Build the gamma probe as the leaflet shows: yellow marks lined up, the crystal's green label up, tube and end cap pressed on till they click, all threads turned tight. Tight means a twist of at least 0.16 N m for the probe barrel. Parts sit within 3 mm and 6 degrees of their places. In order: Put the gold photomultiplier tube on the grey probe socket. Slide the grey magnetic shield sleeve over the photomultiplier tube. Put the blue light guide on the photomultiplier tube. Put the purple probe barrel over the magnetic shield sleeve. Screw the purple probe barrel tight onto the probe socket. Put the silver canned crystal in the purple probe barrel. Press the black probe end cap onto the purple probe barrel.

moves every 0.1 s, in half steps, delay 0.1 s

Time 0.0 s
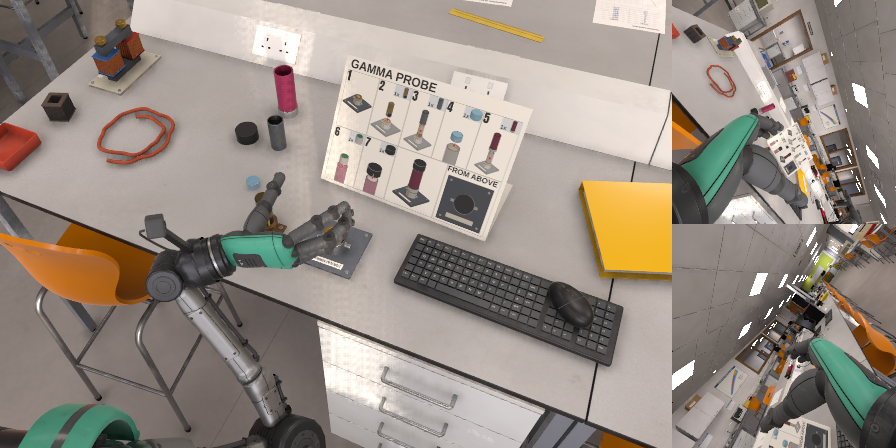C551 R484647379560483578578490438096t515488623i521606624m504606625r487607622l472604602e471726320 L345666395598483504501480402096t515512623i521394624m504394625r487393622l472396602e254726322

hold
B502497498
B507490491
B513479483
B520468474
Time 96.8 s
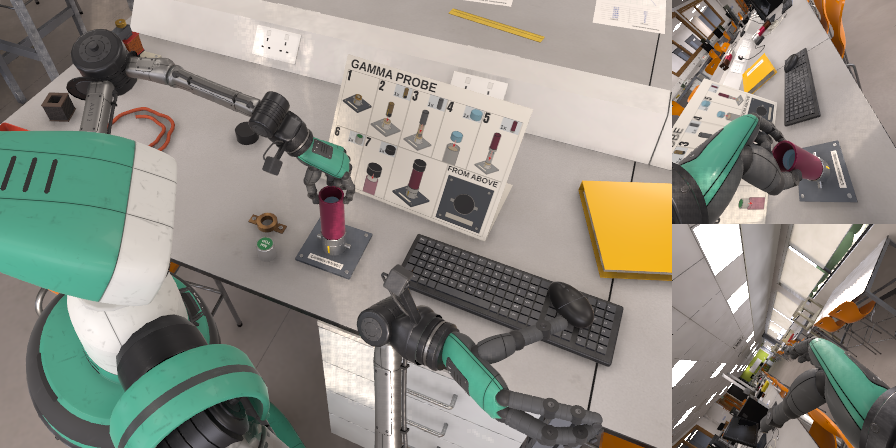C551 R556647314599483502501490401096t515488623i521606624m504606625r487607622l472604602e502726287 L489715436499600500401499510028t519484624i516426626m506455563r490457556l478458551e387656472

L502496504498524499500
L502496504498532499500
L502496504498536499500
L502496504498538499500e505510504
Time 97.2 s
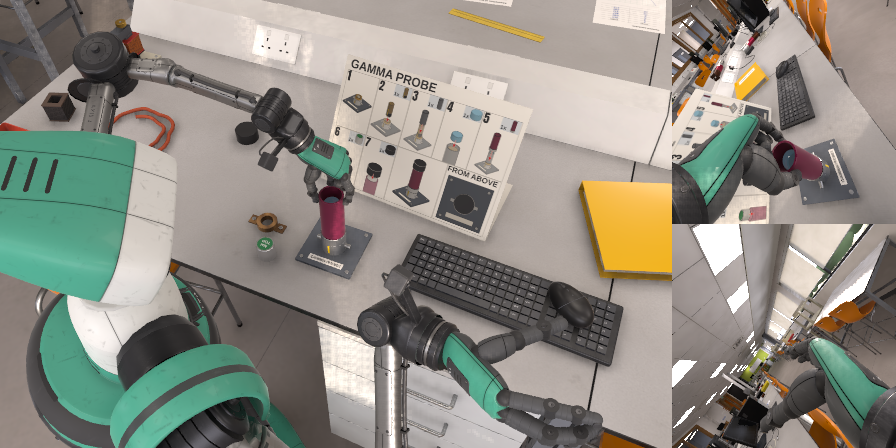C551 R556647314599483502501490401096t515488623i521606624m504606625r487607622l472604602e502726287 L488715436499600500404499528028t519483624i515426626m506455563r490457556l478458551e387659473

L502496504498538499500t494470492
L502498504500538500500
L502498504500538500500t492470492
L502498504498538499500
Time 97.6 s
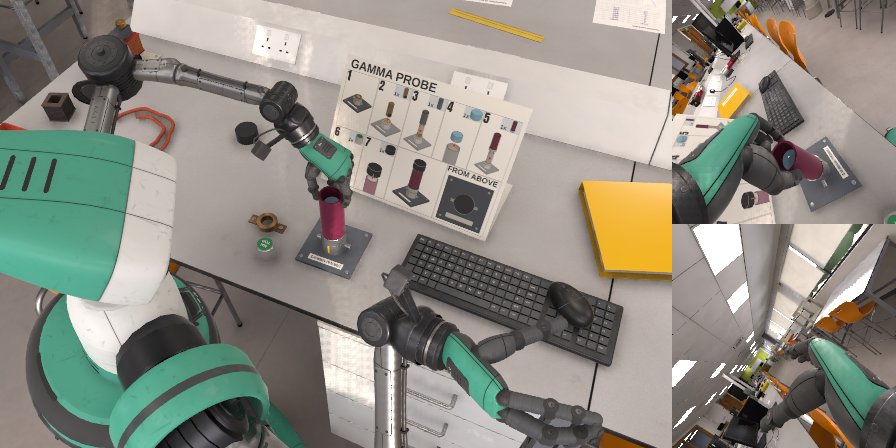C551 R556647314598483502501490401096t515488623i521606624m504606625r487607622l472604602e501725287 L488715436499600500414499551028t520483624i515426625m506455563r490457556l478458551e389661474

L502498507498540499500
L502498507498540499500t489471492
L502498507500532500500t486471492i505530491
L502500504500490500500
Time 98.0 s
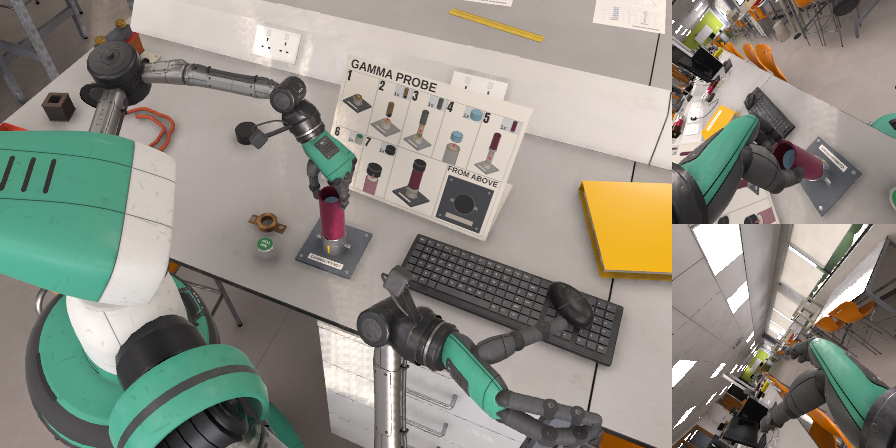C551 R556647314599483502501490401096t515488623i521606624m504606625r487607622l472604602e501725287 L488715436500600500430500571026t524481624i515426625m506455563r490457556l478458551e392664474

Lt483472491
hold
hold
hold
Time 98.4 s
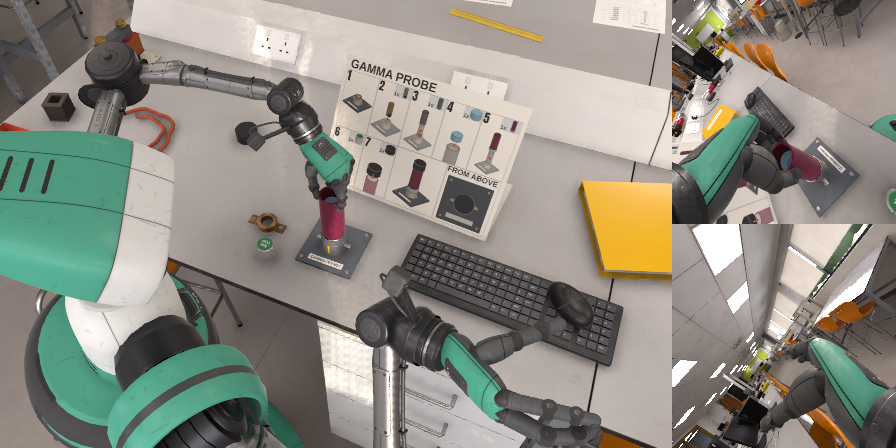C551 R556647314598483502501490401096t515488623i521606624m504606625r487607622l472604602e501725287 L487715435500600500424500565026t519482624i516426625m506455563r490457556l478458551e390664474

L503502502
hold
hold
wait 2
L509500511t494484497i502515497
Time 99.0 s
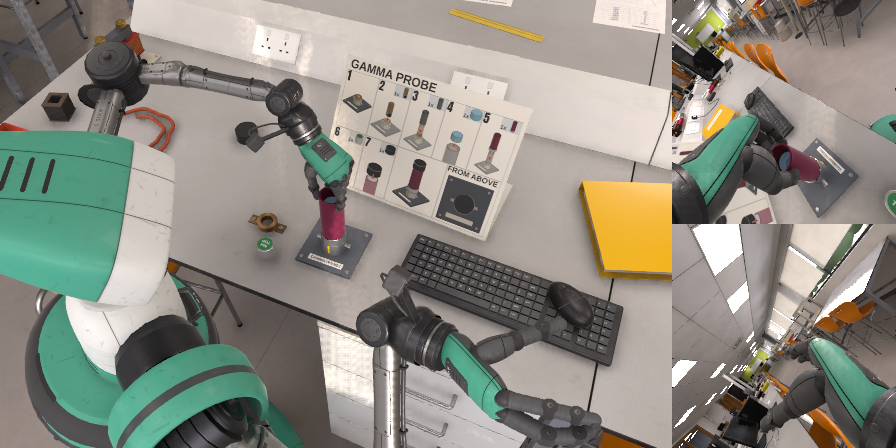C551 R556647314598483502501490401096t515488623i521606624m504606625r487607622l472604602e501725287 L487715435500600500424500565026t517482624i516427625m506455563r490457556l478458551e390664474

L511500513498502503500t499498500i500501500
L511500513t500501500i500499500
Lt498501500i499499500
L505500506496500502500t497501500i500499500
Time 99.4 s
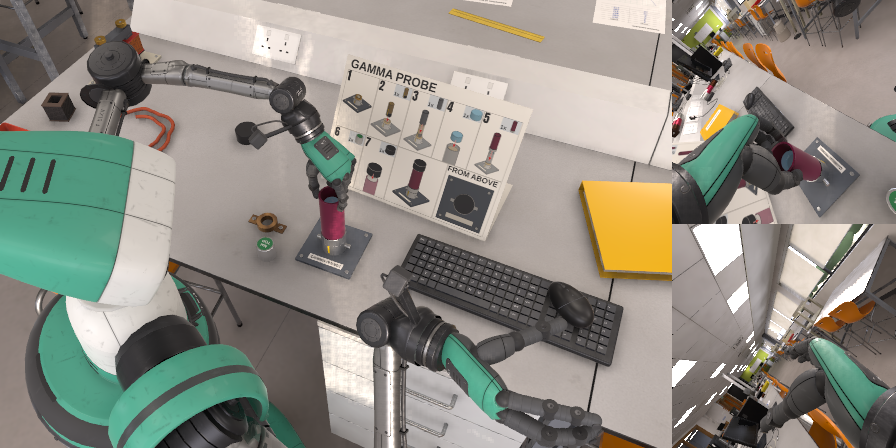C551 R556647314599483502501490401096t515488623i521606624m504606625r487607622l472604602e501725287 L488715436499600499425500566031t519485625i517424626m506455563r490457556l478458551e391664474

Lt498501500i500499500
L502500501499500502500t497505499i499493499m500501504r500501502l500501501
L500500500t497510499i499487499m500501506r500502506l501502505
Lt498508500i499490500m500500506r500500505l500501504
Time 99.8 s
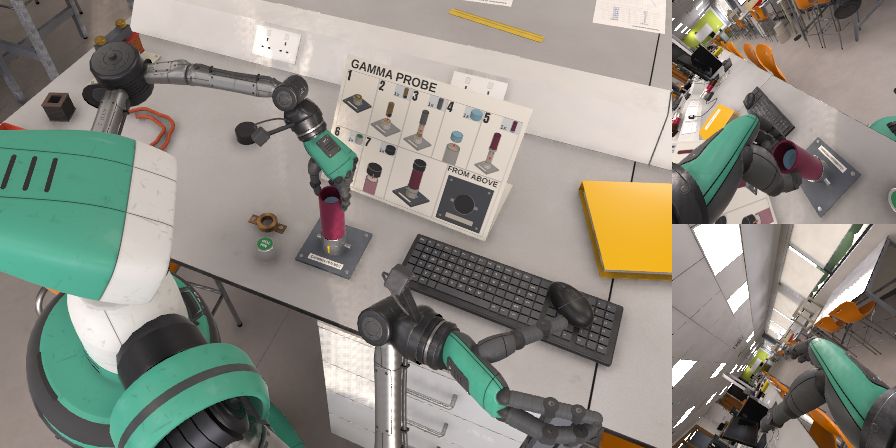C551 R557647314599483502501490401096t515488623i521606624m504606625r487607622l472604602e501725287 L489715437498600498425500566040t516491624i516416625m506456566r490459558l478459553e391664474

Lt499504500i499496500m500500506r500500502l501502504
Lt499500500m500501505r500500502l501502503
L497488500500498500500t500498500i500502500m500501504l501501504
L494466501497496500500r500500502
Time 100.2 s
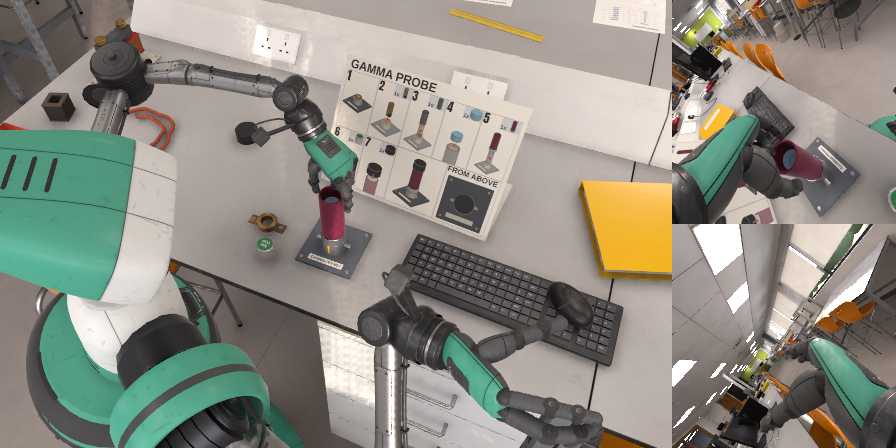C551 R557647314599483502501490401096t515488623i521606624m504606625r487607622l472604602e501725287 L488715436498600498425500566045t515495624i515412625m506456573r490459562l479461557e391664474

L486438502492492504500t500499500r500500502
L470416508485488507500r500500502e468482496
L447426511480482510500
L424466516478478513500r500501501
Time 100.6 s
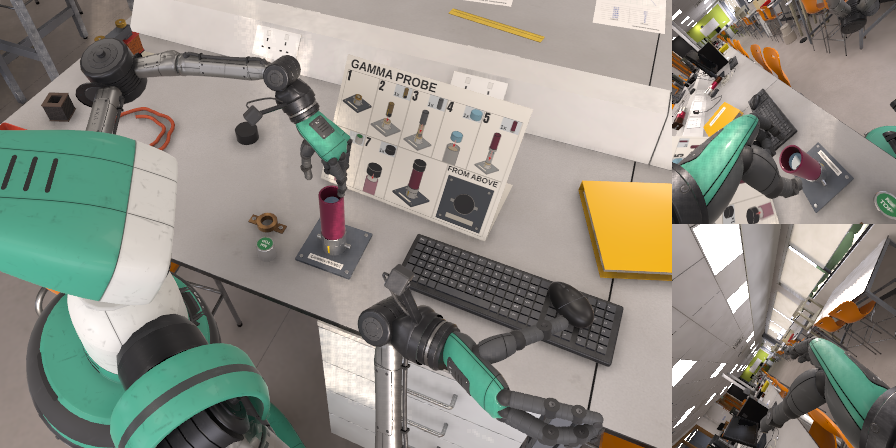C551 R557647314599483502501490401096t515488623i521606624m504606625r487607622l472604602e501726287 L483700437495599489420502559043t515493624i515413625m506457574r490459565l479461559e385662474

L411514520477478515500
L407546522476478512500r500501501
L414570519476478512500
L427586516478478513500
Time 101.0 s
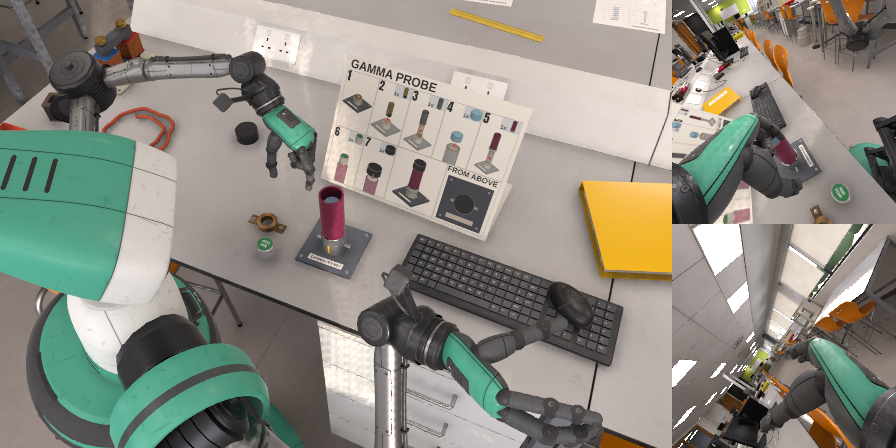C551 R556647314598483502501490401096t515488623i521606624m504606625r487607622l472604602e501726287 L467705440490596474412504547043t515493624i515413625m506457574r490460566l479461559e371668473

L445600511478480513500
L459606509478480513500
L468604504482482511500
L474590498486484509500
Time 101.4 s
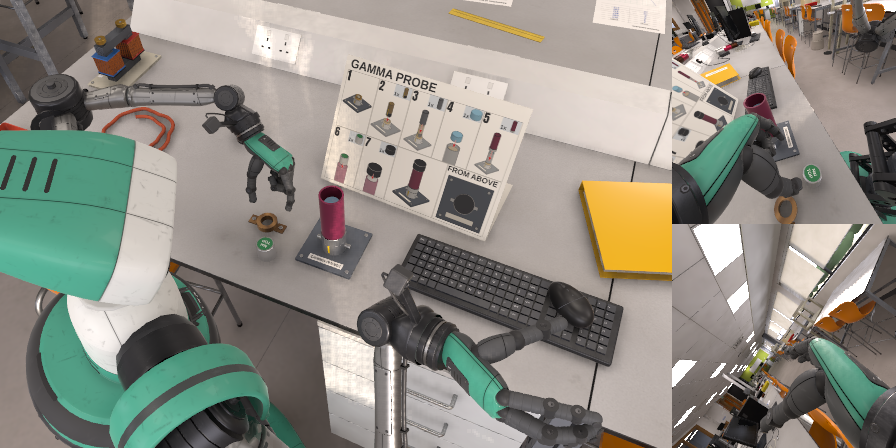C551 R556647314599483502501490401096t515488623i521606624m504606625r487607622l472604602e501726287 L456724442487590458406502534043t515493624i515413625m506457574r490460566l479461559e358678470

L481570491490490507500
L488550489492494504500
L494530491496496502500
L498514493
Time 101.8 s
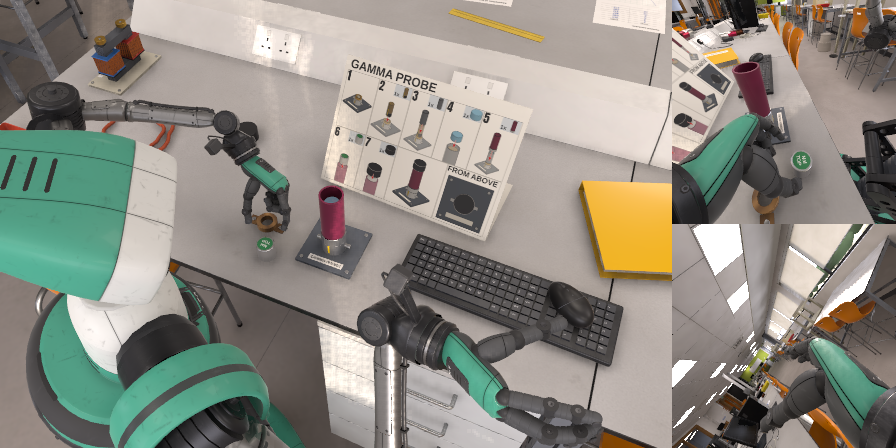C551 R556647314599483502501490401096t515488623i521606624m504606625r487607622l472604602e502726287 L453737440486586450404500527043t515493624i515413625m506457574r490460566l479461559e355681469

hold
hold
hold
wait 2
L500508497t500497500i500503500
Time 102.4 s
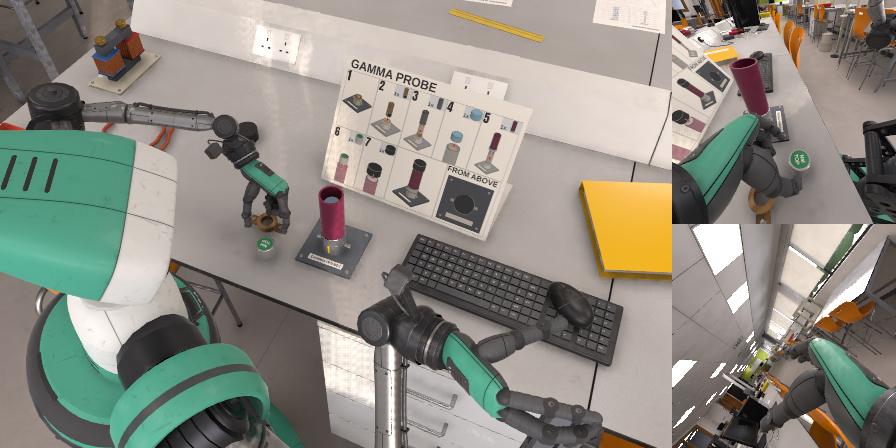C551 R557647314599483502501490401096t515488623i521606624m504606625r487607622l472604602e502726287 L453738439486586450404500526043t515493624i515413625m506457574r490460566l479461559e354681468

L499516492t500495500i500505500
L498526486t500495500i500505500
L497530483t500496500i500504500
L496530485t500494500i500506500
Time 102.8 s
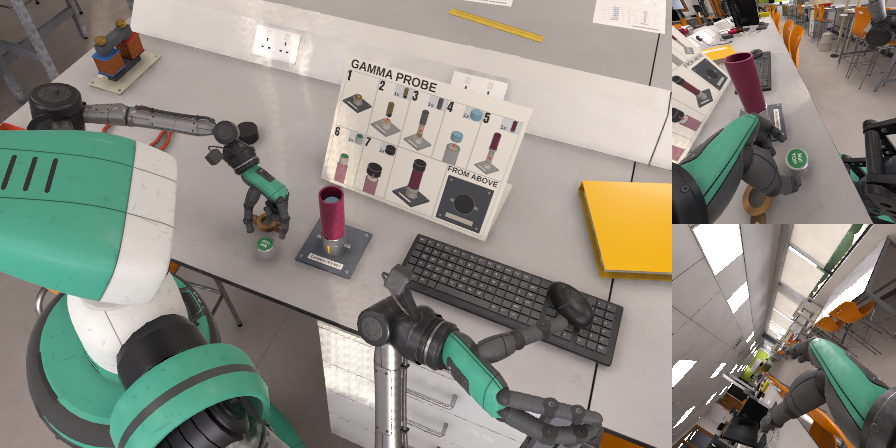C551 R557647314599483502501490401096t515488623i521606624m504606625r487607622l472604602e502726287 L452743437486586450404500527035t515488624i515419625m506457574r490460566l479461559e355682469

L495526486t500499500i500501500
L495520489t500496500i500505500
L497512490t500501500i500499500
L499506494i500498500
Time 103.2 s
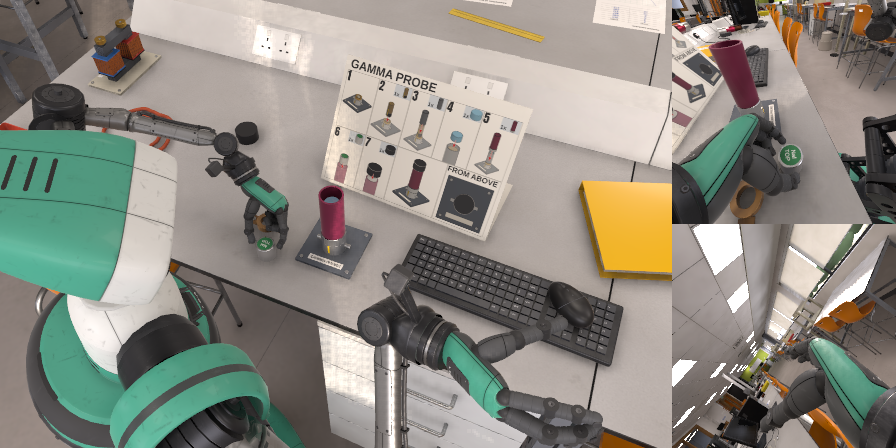C551 R557647314599483502501490401096t515488623i521606624m504606625r487607622l472604602e502726287 L452747434486586450404500526030t515484624i515423625m506457574r490460566l479461559e355682469

hold
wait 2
Lt500497500i500503500
Lt500495500i500505500
L500500500t500495500i500505500
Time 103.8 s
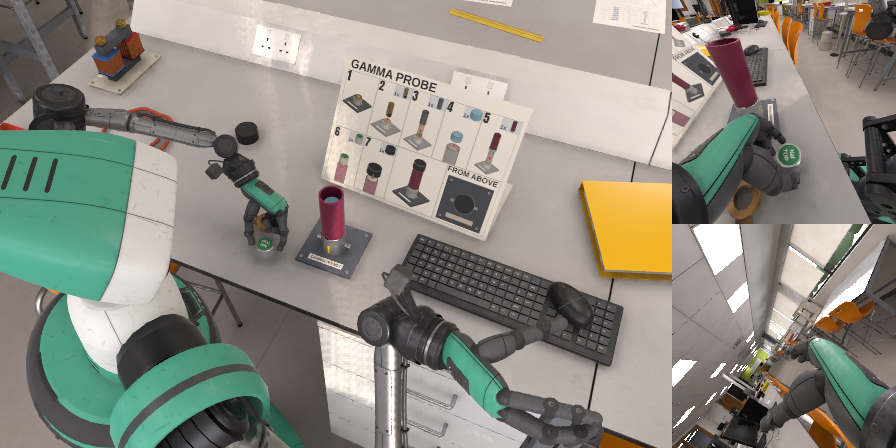C551 R557647314599483502501490401096t515488623i521606624m504606625r487607622l472604602e502726287 L452747434486586450404500526030t515485624i515422625m506457574r490460566l479461559e355682469

Lt500496500i500505500
Lt500496500i500505500
Lt500496500i500505500
Lt500499500i500501500
Lt500494499i500507499m500500499r500500499l500500499
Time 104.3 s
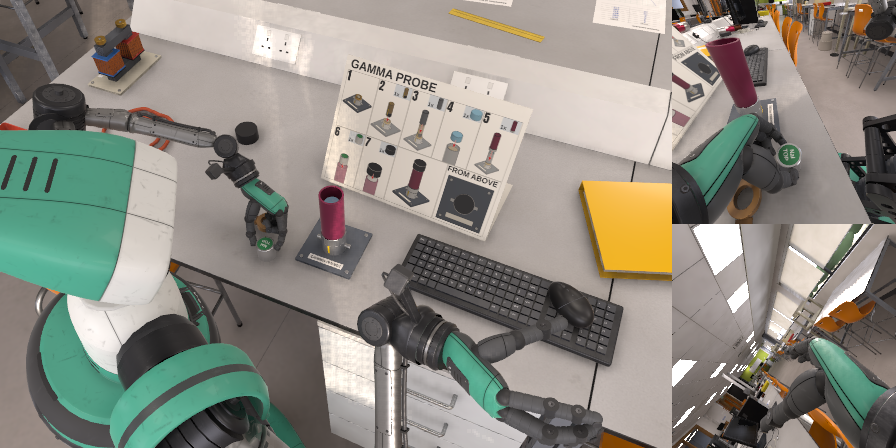C551 R557647314599483502501490401096t515488623i521606624m504606625r487607622l472604602e502726287 L452747434486586450404500526022t515480624i515428626m506457573r490460565l479461559e355682469

Lt501488497i501513497m500500497r500500497l500500497
Lt501485497i502516496l501500497
Lm500500497r500500497
Lt501484497i502516496m500500497r500500497l501499497
Lm500500497
Lm500500497r500500497l500500498
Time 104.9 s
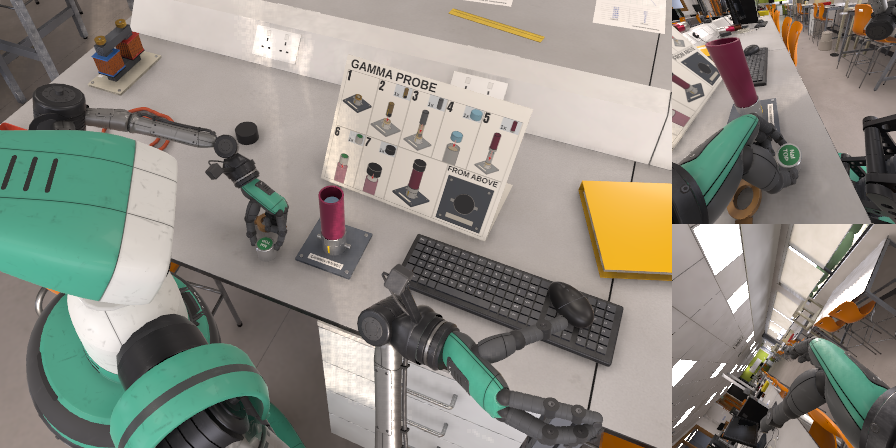C551 R557647314599483502501490401096t515488623i521606624m504606625r487607622l472604602e502726287 L452747434486586450404500526021t515479624i515429625m506456569r490460561l479460554e355682469

Lm500500497r500499497l500500498
hold
Lm500500497r500499498l500499498
hold
hold
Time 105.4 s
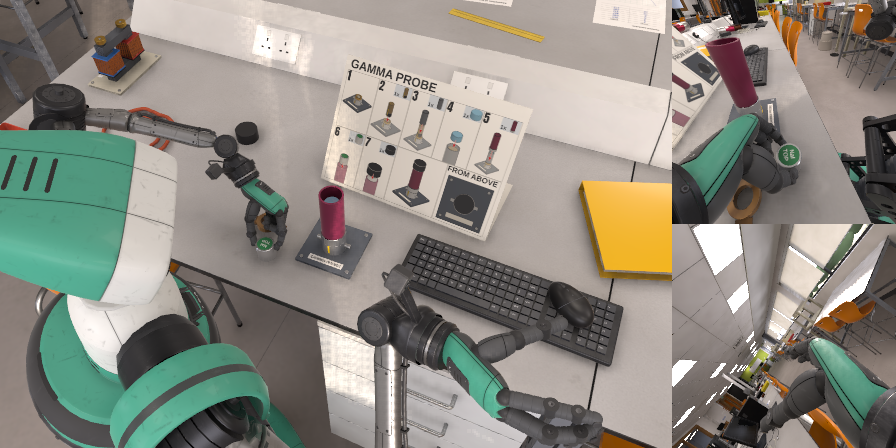C551 R557647314599483502501490401096t515488623i521606624m504606625r487607622l472604602e502726287 L452747434486586450404500526021t515479624i515429625m506456564r490459557l478460552e355682469

L505480504500496500500m500499499r500499499l500499499
L511456508500492500500
L526430519500488500500
L537414527500484500500m500499499r499499499
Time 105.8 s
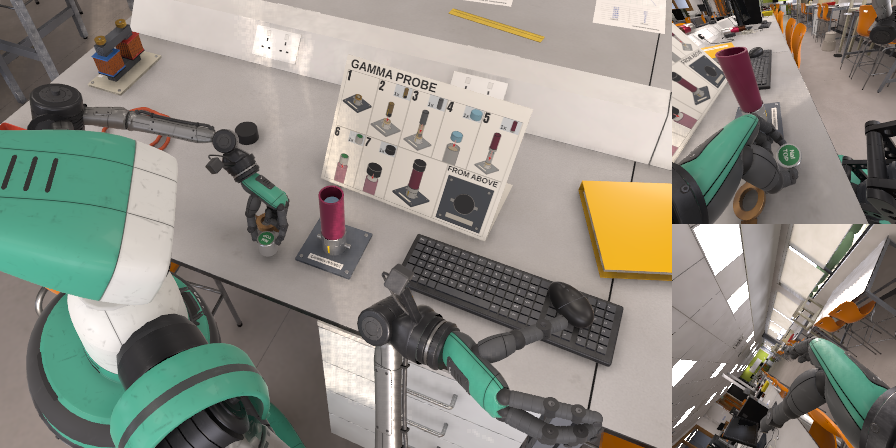C551 R557647314599483502501490401096t515488623i521606624m504606625r487607622l472604602e502726287 L453742435488586450403500523022t515479624i515429625m506456563r490458556l478459551e354682469

L547408534500480500500
L550408534500478500500
Re499500502 L550410534498478499500e523474509
L550408534498478499500
